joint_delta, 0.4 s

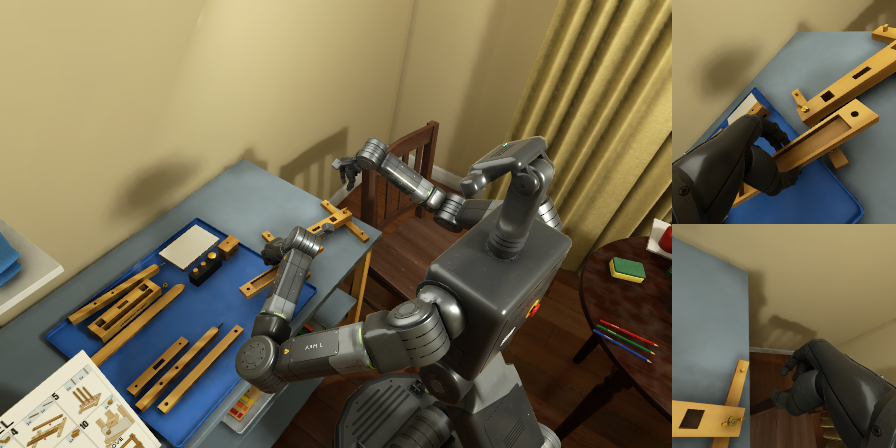R joints 47 18 -28 89 9 -95 43, 595 -211 111, 0 0 -100, 93 -37 0, 13, tips 15 28 124, 15 66 125, 6 44 75, -10 40 66, -21 39 60. L joints 52 39 -60 111 32 -82 58, 493 148 72, -2 0 -100, -100 4 2, 32, tips 15 -22 124, 24 -69 125, 6 -69 125, -10 -43 56, -22 -42 51. Torso joints 299. Base. Camera -166 699 1137, 46 -53 -72, -70 -71 7

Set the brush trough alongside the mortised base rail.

R499500500500500501500501t500500500i500500500m500500500l500500500 L527333443462432408565485t503469490i498515496m500514495r500500500l500500500 B500500500
